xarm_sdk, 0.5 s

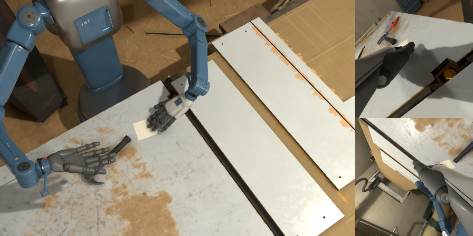R 803 -281 455, 4 91 42, 8 41 -91, 40, tips 79 147 105, 37 200 143, 6 218 145, -25 206 138, -56 171 126. L 628 150 -27, 0 -7 -100, 13 99 -6, 43, tips 78 -147 105, 38 -205 137, 5 -218 144, -25 -205 138, -56 -171 126. Camera 1475 -268 1768, -41 21 -89, 53 85 -5
right.set_servo_cartesian([803.1, -281.2, 454.7, -65.3, -3.4, -4.1])
right.set_gripper_position(250)
right.move_thumb(79.3, 147.3, 105.3)
right.move_index(37.2, 199.6, 143.0)
right.move_middle(6.2, 218.0, 144.7)
right.move_ring(-25.0, 205.7, 138.3)
right.move_little(-55.6, 170.9, 125.7)
left.set_servo_cartesian([627.7, 150.1, -26.6, -176.3, 0.8, 172.3])
left.set_gripper_position(267)
left.move_thumb(78.4, -147.4, 105.3)
left.move_index(38.0, -204.7, 136.9)
left.move_middle(5.1, -218.3, 143.8)
left.move_ring(-25.0, -205.5, 138.5)
left.move_little(-56.0, -171.0, 125.6)

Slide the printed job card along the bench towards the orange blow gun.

right.set_servo_cartesian([803.5, -281.2, 454.5, -65.3, -3.3, -4.2])
right.set_gripper_position(251)
right.move_thumb(78.7, 147.3, 105.8)
right.move_index(37.6, 203.4, 137.3)
right.move_ring(-25.4, 205.0, 138.3)
right.move_little(-56.3, 174.0, 120.8)
left.set_servo_cartesian([552.8, 111.7, -30.0, -177.6, -0.6, 163.3])
left.set_gripper_position(246)
left.move_thumb(78.4, -147.4, 105.2)
left.move_index(38.3, -207.2, 133.3)
left.move_middle(9.0, -211.2, 151.9)
left.move_ring(-24.7, -205.1, 138.8)
left.move_little(-56.7, -174.1, 120.7)
